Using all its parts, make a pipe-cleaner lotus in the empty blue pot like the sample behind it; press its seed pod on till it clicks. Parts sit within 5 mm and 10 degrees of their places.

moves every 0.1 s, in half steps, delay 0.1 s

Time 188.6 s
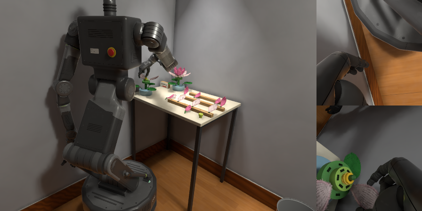C521 R473587640480592534414500448028t516517625i515576626m506545563r490543556l478542551e521547566 L361709510466574441475433430096t515512623i521394624m504394625r487393622l472396602e365579522

Rm500498507r500498507l501498506
Rm500499507r500499504l501499503
Rm500500505
Rr500500502l500500502
R503488498
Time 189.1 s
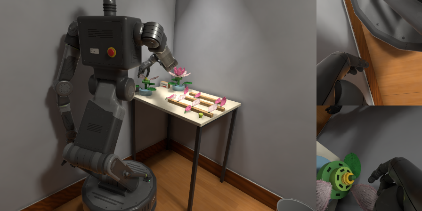C521 R473587640480592534414500448039t515509625i515583626m506543572r490541562l479540556e521547566 L361709510466574441475433430096t515512623i521394624m504394625r487393622l472396602e365579522

R507470490t500501500r500500502
R513452478500502500500r500500502l500500502
R518444461498506501500
R532446446497512500500
R551452431496518498500m500500501r500499501
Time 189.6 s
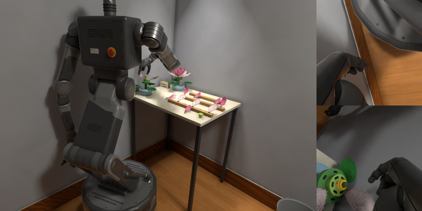C521 R475579636480592535413500450039t515510625i515583626m506543574r490541565l478539559e526547564 L361709510466574441475433430096t515512623i521394624m504394625r487393622l472396602e365579522

R568466424493524498500
R577478419492530499500
R583490420492532499500
R583496425492534499500
R586502428489536498500
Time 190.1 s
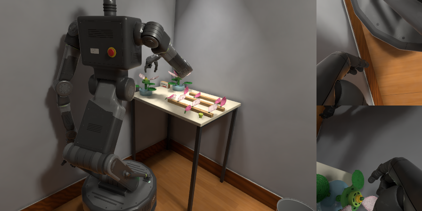C521 R491571617489593534405500470038t515510625i515583626m506543575r490540566l478539559e544553546 L361709510466574441476433430096t515512623i521394624m504394625r487393622l472396602e365579522

R584506429489536498500
R587510429489536498500
R585512431490538500500
R585514433488540501500
R583516435488538501500
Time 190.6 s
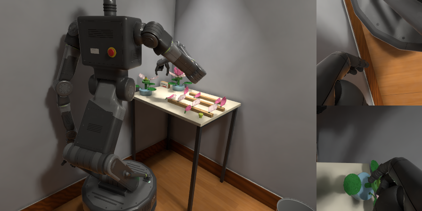C521 R513573598501596528400500502038t515510625i515583626m506543575r490540566l478539559e558553520 L361709510466574441476433430096t515512623i521394624m504394625r487393622l472396602e365579522

R583518437490538503500
R586522435490538503500
R586524438490538503500
R586526438491538502500
R586528438491536502500
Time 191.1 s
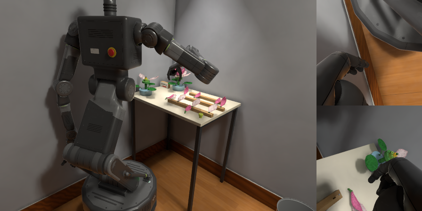C521 R535578580506598518406499535038t515510625i515583626m506543575r490540566l478539559e565545493 L361709510466574441476433430096t515512623i521394624m504394625r487393622l472396602e365579522

R587532437491534504500
R587536439491532504500
R585540441492532503500
R577544447494528502500
R569550453495524504500
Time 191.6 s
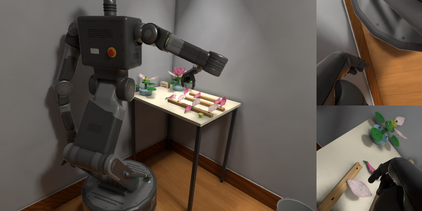C521 R557586564506599510421499561038t515510625i515583626m506543575r490540566l478539559e566531472 L361709510466574441476433430096t515512623i521394624m504394625r487393622l472396602e365579522

R550552467497518502500
R531550484496512501500
R513536498497506500500
hold
R498504501
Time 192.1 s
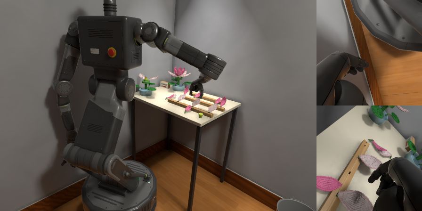C521 R569598556505600506431499572038t515510625i515583626m506543575r490540566l478539559e563535467 L361709510466574441476433430096t515512623i521394624m504394625r487393622l472396602e365579522

hold
hold
hold
hold
R498498504
R496498505
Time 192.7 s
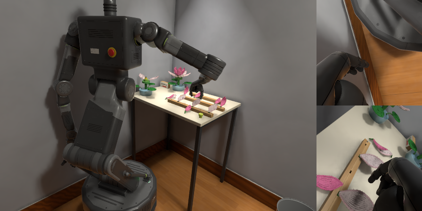C521 R568599556506600506431500572038t515510625i515583626m506543575r490540566l478539559e563535467 L361709510466574441476433430096t515512623i521394624m504394625r487393622l472396602e365579522

hold
hold
hold
R501510504
R503524508
R504538509
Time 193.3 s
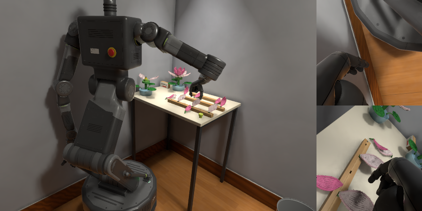C521 R568600556506600506431500572038t515510625i515583626m506543575r490540566l478539559e563535467 L361709510466574441476433430096t515512623i521394624m504394625r487393622l472396602e365579522

R503542508499500498500
R502538506
R501528504
R501516504
hold
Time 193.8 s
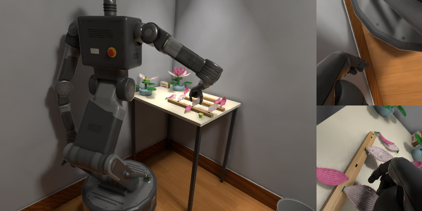C521 R569609557506600505431500572038t515510625i515583626m506543575r490540566l478539559e561541470 L361709510466574441476433430096t515512623i521394624m504394625r487393622l472396602e365579522

hold
hold
Rt500503500i500495500
hold
Rt500503500
Rt500503500i500495500
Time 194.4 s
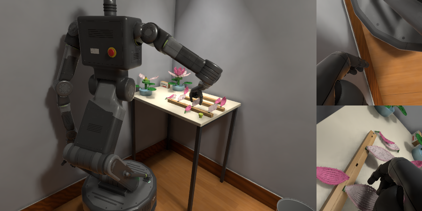C521 R569610557506600505431500572034t515512625i515579626m506543575r490540566l478539559e561542471 L361709510466574441476433430096t515512623i521394624m504394625r487393622l472396602e365579522

Rt500503500i500495500
Rt500504500i500495500
Rt500504500i500494500
Rt500503499i500496499m500500499
Rt501508498i501491498m500500497r500500498l501500499
Rt501514498i502487497r500500497l501500497
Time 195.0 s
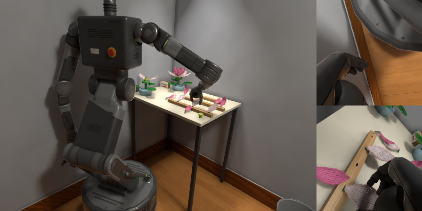C521 R569610557506600505431500572029t515514625i515574626m506543574r490540566l478539559e561542471 L361709510466574441476433430096t515512623i521394624m504394625r487393622l472396602e365579522

R498496501t501515498i502487497m500500497
R498492501t500516498i501486497m500500497r500500497
R500482503m500500497r500500497l501501498
R500470503m500500497l501501498
R496454511t501515498m500500497r500500497l500501498
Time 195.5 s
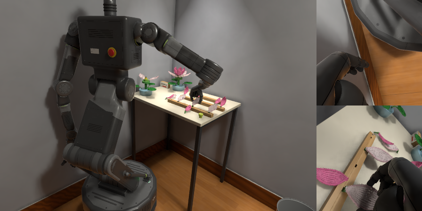C521 R569607557506600505431500572027t515516624i515573625m506543569r490540561l479540555e561541470 L361709510466574441476433430096t515512623i521394624m504394625r487393622l472396602e365579522

R488436527500498500500
R472426546500496500500m500500497r500501497l500500498
R456428561500494500500
R440436570502494499500m500500497r500501498l500501498
R434444575502492499500
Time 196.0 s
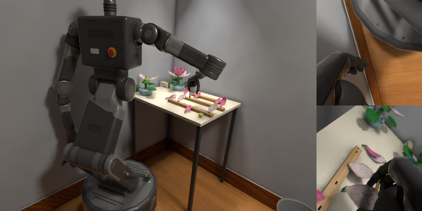C521 R563592567506600506429500570027t515516624i515573625m507543565r490541558l479541553e565536474 L361709510466574441476433430096t515512623i521394624m504394625r487393622l472396602e365579522

R428452577502492499500
R428458577500492500500m500501499r499501499l500501499
R426462578502490499500
R425466579503490500500
R423470581503490500500r500502499
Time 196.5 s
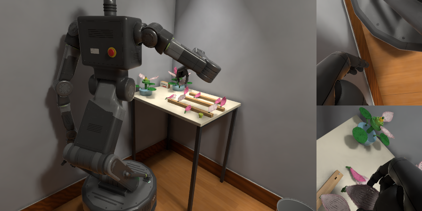C521 R545581585507599507424501564027t515516624i515573625m506544563r490542556l478542551e566544492 L361709510466574441476433430096t515512623i521394624m504394625r487393622l472396602e365579522

R420472580502490499500
R420472580502490499500
R422476579502490499500
R422480579502490499500
R422482579502490499500
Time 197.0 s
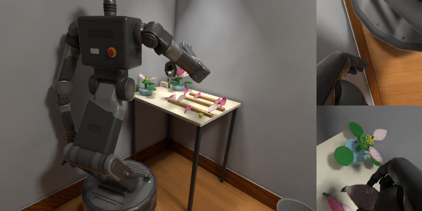C521 R526574605507599509418501557027t515516624i515573625m506544563r490543556l478542551e560551517 L361709510466574441476433430096t515512623i521394624m504394625r487393622l472396602e365579522

R420484580503490500500
R419486581503490500500
R419492579502492499500
R422494579502492499500
R423502578502492499500
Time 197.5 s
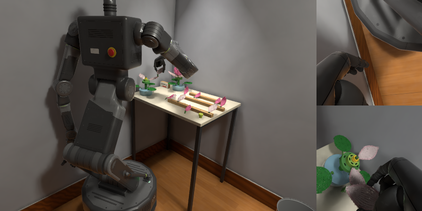C521 R505571625507599510414501551027t515516624i515573625m506544563r490543556l478542551e549551542 L361709510466574441476433430096t515512623i521394624m504394625r487393622l472396602e365579522

R422508576503494500500
R429518569503494500500
R445528554
R466536535
R485542516
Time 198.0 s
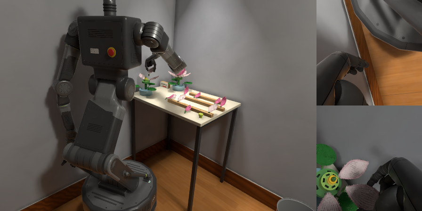C521 R488575642507599511411501546027t515516624i515573625m506544563r490543556l478542551e534548558 L361709510466574441475433430096t515512623i521394624m504394625r487393622l472396602e365579522

R498534507
hold
hold
hold
hold
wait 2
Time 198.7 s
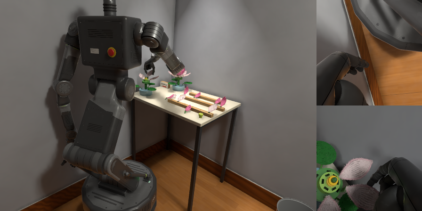C521 R487581643507599512411500546027t515516624i515573625m506544563r490543556l478542551e531550559 L361709510466574441475433430096t515512623i521394624m504394625r487393622l472396602e365579522

R502500499
R504500499
R504500499
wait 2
R500508500
R497514500
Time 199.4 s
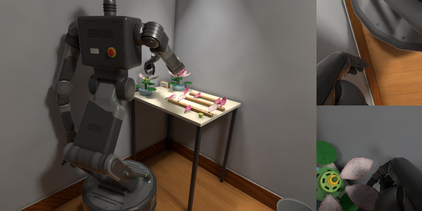C521 R487581643507599512411500546027t515516624i515573625m506544563r490543556l478542551e531550558 L361709510466574441475433430096t515512623i521394624m504394625r487393622l472396602e365579522

R497516500
R500510500
R500506500
R501504502
R503504500
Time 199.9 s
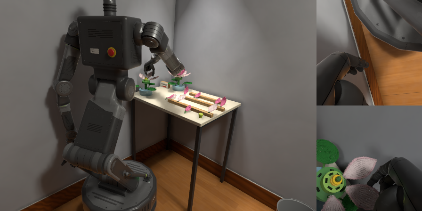C521 R487584643507599512411500546027t515516624i515573625m506544563r490543556l478542551e531552558 L361709510466574441475433430096t515512623i521394624m504394625r487393622l472396602e365579522

hold
R503502500
R501504502
R501508502
R500510500497500500500
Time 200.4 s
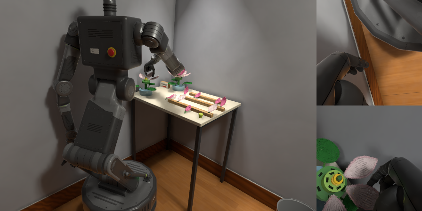C521 R487585643507599512411500546027t515516624i515573625m506544563r490543556l478542551e531552558 L361709510466574441475433430096t515512623i521394624m504394625r487393622l472396602e365579522

R501510502496500501500
R501508502
hold
hold
hold
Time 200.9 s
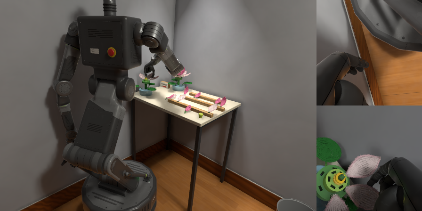C521 R487587643506599510411501546027t515516624i515573625m506544563r490543556l478542551e530552558 L361709510466574441475433430096t515512623i521394624m504394625r487393622l472396602e365579522

Rt501511498i501489498
Rt500504500i500496500
Rt500499500i500501500
R503500500t500499500i500501500
Rt500498500i500502500
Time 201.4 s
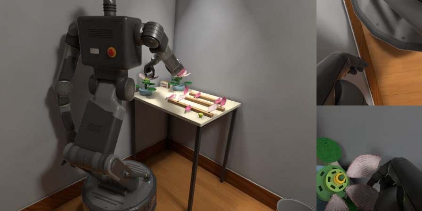C521 R487587643506599510411501546030t515515624i515574625m506544563r490543556l478542551e530552558 L361709510466574441475433430096t515512623i521394624m504394625r487393622l472396602e365579522

Rt500498500i500502500
Rt500495500i500507500m500500502r500499501l500499501
Rt500495500i500508500m500499506r500499502l501498504
Rt500497500m500498507r500498506l500498503
Rm500499507r500499504l501498505
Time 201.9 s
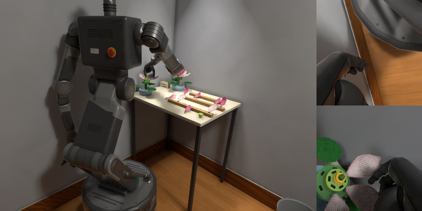C521 R487587643506599510411501546038t515510624i515582625m506544567r490542557l478541553e530552558 L361709510466574441475433430096t515512623i521394624m504394625r487393622l472396602e365579522

R501496502m500500506r500498506l500500503
R500480500r500499505l500500503
R501462494l500500502
R514450485498502501500
R530450473495504504500r500500501l501500501
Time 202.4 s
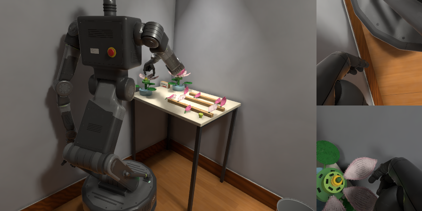C521 R487582642506599510411501546039t515509624i515583625m506543574r490540565l478540558e531551558 L361709510466574441475433430096t515512623i521394624m504394625r487393622l472396602e365579522

R553458455491506504500l501500501
R570468440488508507500
R583482430486510508500
R586492428484510509500l500499501
R587500427483510510500
